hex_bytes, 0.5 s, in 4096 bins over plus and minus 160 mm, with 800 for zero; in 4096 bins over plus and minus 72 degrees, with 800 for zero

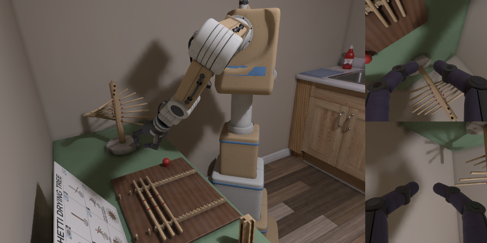R -4 369 1429, -88 44 16, -23 -11 -97, 19, tips 0 -18 146, 0 17 147. L -174 420 789, -58 69 43, -82 -51 -26, 19, tips 0 18 146, 0 -18 147. Base. Camera 654, -2 39 92, 100 5 0

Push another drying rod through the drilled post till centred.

8017FF7FC800800800D93800800800800800800CB04CD78A7CF84C78CD7F800800800800800800800800800
